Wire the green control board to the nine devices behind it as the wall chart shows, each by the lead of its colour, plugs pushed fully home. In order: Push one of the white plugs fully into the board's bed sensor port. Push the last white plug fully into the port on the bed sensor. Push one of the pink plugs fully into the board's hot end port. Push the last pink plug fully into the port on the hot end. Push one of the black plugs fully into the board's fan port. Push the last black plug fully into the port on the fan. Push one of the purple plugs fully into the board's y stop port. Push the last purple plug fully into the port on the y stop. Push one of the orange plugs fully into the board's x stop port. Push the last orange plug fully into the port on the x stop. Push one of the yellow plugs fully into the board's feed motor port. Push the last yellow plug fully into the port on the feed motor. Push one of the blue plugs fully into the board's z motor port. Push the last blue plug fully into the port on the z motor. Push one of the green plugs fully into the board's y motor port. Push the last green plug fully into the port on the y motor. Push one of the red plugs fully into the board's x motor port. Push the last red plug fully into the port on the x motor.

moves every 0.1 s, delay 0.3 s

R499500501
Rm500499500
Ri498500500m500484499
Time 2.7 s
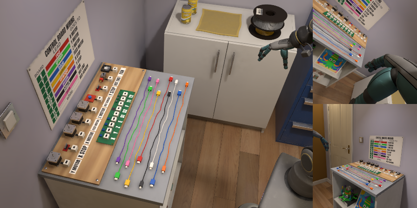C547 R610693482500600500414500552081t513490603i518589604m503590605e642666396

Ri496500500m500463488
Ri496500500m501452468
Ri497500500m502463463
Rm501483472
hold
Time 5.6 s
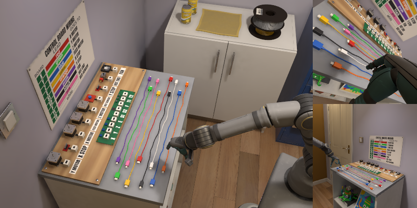C547 R517757407506600503418503558061t513489603i513589604m505537563e608675401

hold
R500502492
hold
hold
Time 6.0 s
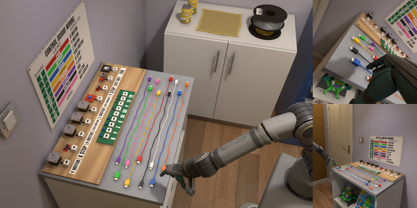C547 R514761393500600500415500552061t513489603i513589604m505537563e605676396

hold
hold
hold
hold
R500499502
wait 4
B502498501
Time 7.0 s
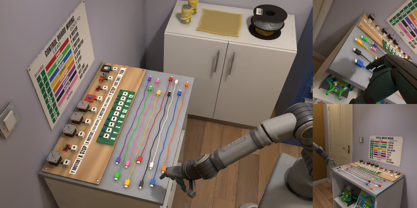C547 R514761392500600500415500552061t513489603i513589604m505537563e606676396

B507493503
B513486506
R500500504 B519479509
R500500503 B525473512
B530468515
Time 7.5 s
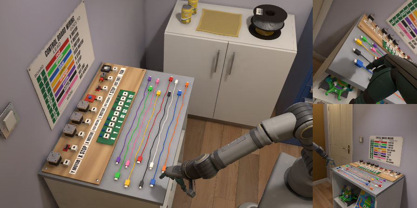C547 R514761394500600500414500551061t513489603i513589604m505537563e605676400

B535464517
B539460518
B542455520
B545452522
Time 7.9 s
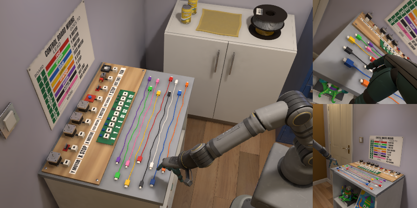C547 R510761407500600500412500547061t513489603i513589604m505537563e600676415

B548450523
B549449523
B549449524
B549449524
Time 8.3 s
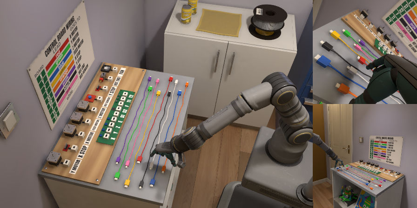C547 R504761422500600500410500543061t513489603i513589604m505537563e593676439

B549449523
B547451522
B544454521
B541457519
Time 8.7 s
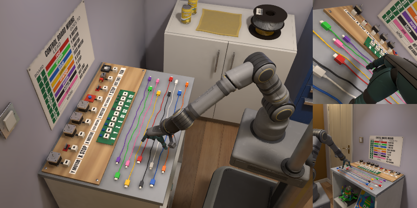C547 R495761441500600500407500536061t513489603i513589604m505537563e582676464

B537461518
B533465516
B528470513
B522476511
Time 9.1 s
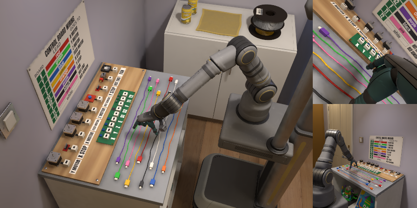C547 R486761458500600500405500530061t513489603i513589604m505537563e572676485

B516483508
B510489505
B505495502
hold
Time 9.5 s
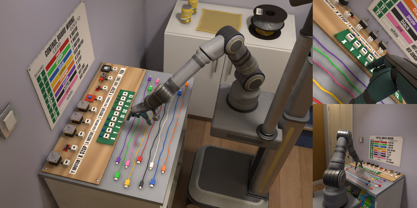C547 R479761468500600500404500527061t513489603i513589604m505537563e566676496

hold
hold
hold
hold
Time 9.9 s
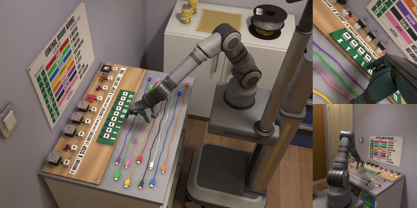C547 R479761469500600500403500526061t513489603i513589604m505537563e565676498

R500495501e500496500
R500487501e500488500
R500477501e501479500
R500470501e501473501
R500467501e501471501
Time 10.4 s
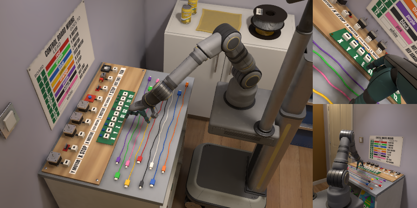C547 R479759469500600500403500526061t513489603i513589604m505537563e565675498

R500468501e501471501
R500472501e500472500
R500479501e498475499
hold
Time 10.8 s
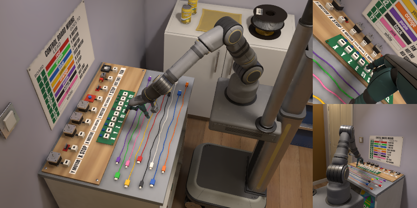C547 R479749469500600500404500526061t513489603i513589604m505537563e566666498

hold
hold
hold
hold
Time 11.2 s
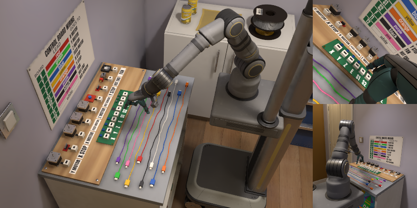C547 R479746469500600500404500526061t513489603i513589604m505537563e565660497

R499498502503493502500t500505501i500496501
R499497502505486504500t500510501i500490501
R499497503508480506500t500512501i500488501
R499496503509478506500t500513500i500487500
R499496504510477507500t500512500i500487500
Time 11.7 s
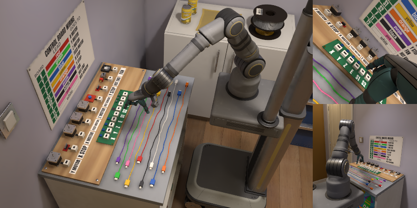C547 R479745469498600503402497518051t513496604i513582605m505537563e566660498

R498496504510477506500t500512500i500487500
R498497504510477506500t500513500i500488500
R498497504510477506500t500511500i500489500
R499497504510477506500t500509500i500495500
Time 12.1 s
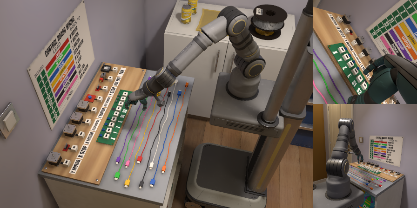C547 R478744470490599511401490496031t513509605i513568605m505537563e568658499

R499497503510477506500t500502500i500495500
R499497504510477506500t500503500
R499497504511477506500t500503499i500496499m500500499
R499497504511477506500t501515496i501486496m501500498
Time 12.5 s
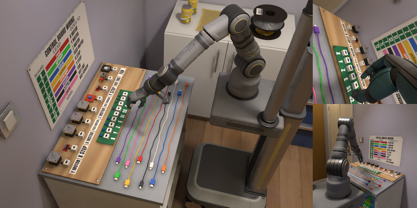C547 R477743471480596518406486470016t513520605i513559605m505537563e570657499

R499497504511477505500t500503499i500498499m501500500
R499497505511477505500t501510498i501491498m500500499
R499498505511477505500t499494502i499508502m500500501
R499497505510477506500i499506502
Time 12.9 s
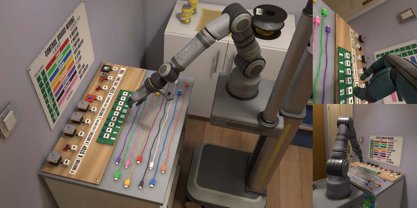C547 R476742472468592523417485446002t513528603i514549603m505537561e571656500

R499497505510476506500
R498496505510476506500
R498496505510476506500
R498495505510477506500
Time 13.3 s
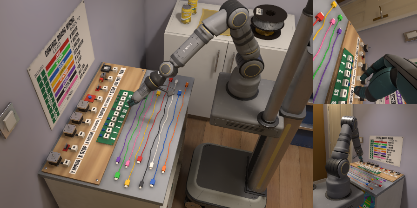C547 R476742474456586524436489424011t513523604i513556605m505537562e570657509

R498495505509477506500
R498495505509477507500
R498496506508477506500
R498497505506483505500
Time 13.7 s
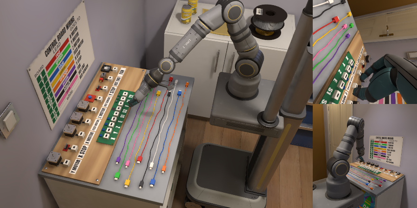C547 R475740475446582522455495411011t512522605i513556605m505537562e568658519

hold
hold
hold
hold
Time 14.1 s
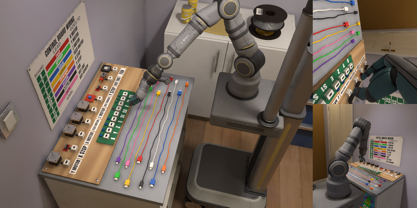C547 R474739476438577516475500403011t512522605i513556605m505537562e566661527

hold
R506501508503496495500
R512501515506492489500
R517502522509488485500e510490486
R519501524510486483500e509491483
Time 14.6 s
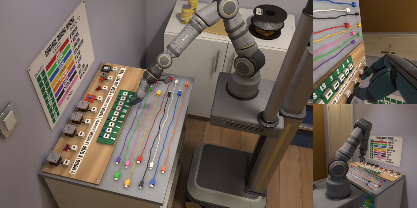C547 R474740476438577516476501403011t512522605i513556605m505537562e566661528

R520501525511485483500e506493483
R520501525511485482500e502495485
R521502526511485482500e499498487
R521502526511486481500e496500489
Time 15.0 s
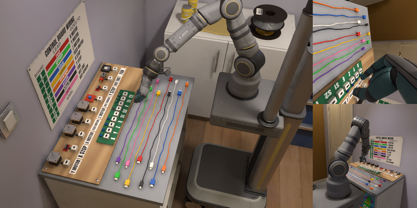C547 R480741483449585516491513401011t512522605i513556605m505537562e569659524

R521502526511486481500e494501488
R521502526511486482500e491502485
R520503526511485482500e490502482
R520503526511485482500e489504479
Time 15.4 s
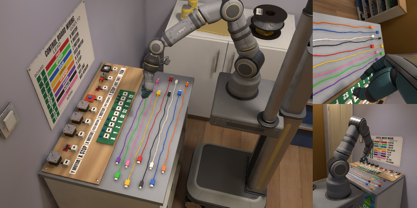C547 R487742491464591519510524404011t512522605i513556605m505537562e568658520

R520503525511485482500e488505478
R521503525511486482500e487506476
R521503525512486482500e487508475
R521503525512486482500e486509473
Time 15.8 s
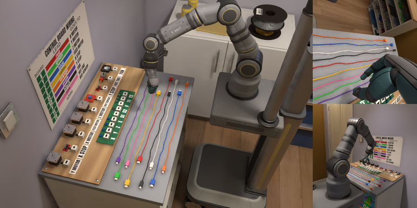C547 R495743500480594526533532411011t512522605i513556605m505537562e565659514

R521503525512485482500e486511471
R520503525511485482500e486512470
R520503524511485482500e486514468
R521503524511485482500e487516467
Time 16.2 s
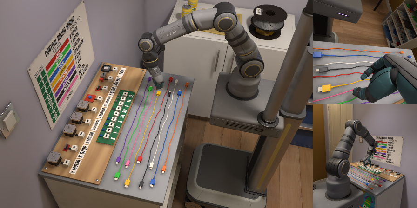C547 R502744508493593535553533422011t512522605i513556605m505537562e561661506

R521503524512485482500e488518465
R521504524512485482500e489521464
R521505524512486482500e489524463
R521507524511486482500e490527462
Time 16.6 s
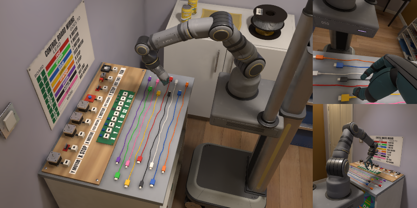C547 R509745515504589545571529436011t512522605i513556605m505537562e557666497

R520510523511486482500e490531461
R519514522511485482500e490535462
R517518520512485482500e491539463
R515522518512485482500e492543466
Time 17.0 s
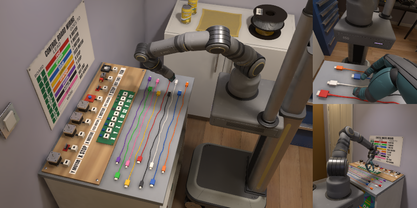C547 R515747522512582555583522449011t512522605i513556605m505537562e554674485

R513526515511485482500e494546468
R512528513511486483500e495547472
R510529511508489487500e497545476
R508528509506492491500e498539482
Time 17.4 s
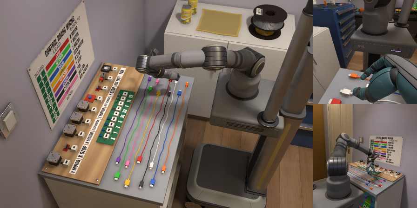C547 R521754529518571569594508467011t512522605i513556605m505537562e551686474

R505520507e499526489
Re500515494
R502505502
hold
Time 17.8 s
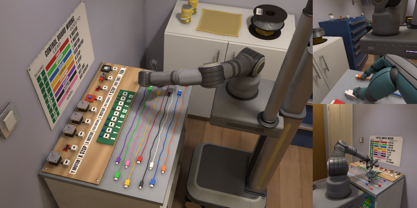C547 R523762531518564574597500476011t512522605i513556605m505537562e550699468

hold
hold
R500505506500501500500e498507500
R500510510e496517499
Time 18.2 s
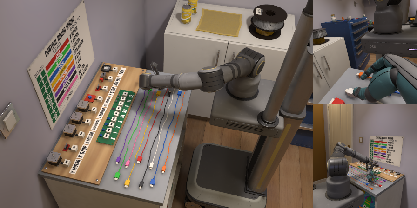C547 R524763531518564575597500476011t512522605i513556605m505537562e550701467

R500515513e495523499
R501517514499501500500e495527499
R501519511499501500500e496529499
R501519508e497528499
R500514505e500521498
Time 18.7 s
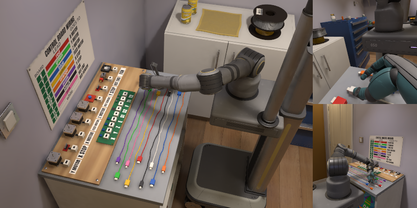C547 R524766534519564575597500475011t512522605i513556605m505537562e549706467

R500508503e499511500
Re501504499
Rt499503500i500497500
Rt499505500i500495500
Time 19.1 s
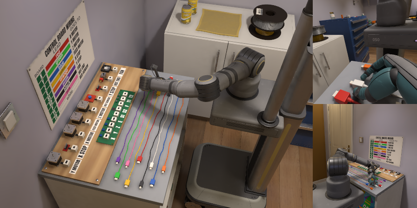C547 R524771536520564574597500474011t514523604i513556605m505537562e548714467

hold
Rt499505500i500494500
Rt499505500i500494500
Rt499505500i500493500
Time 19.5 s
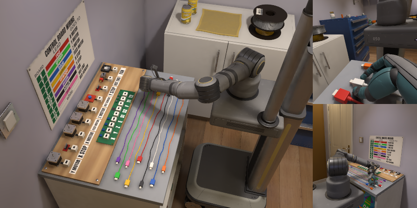C547 R524771536520564574597500475008t514525605i513554606m505537562e549714466

Rt499501499
Rt499505498i500493497
Rt500509497i502489496m500500497
Rt501512496i502487495
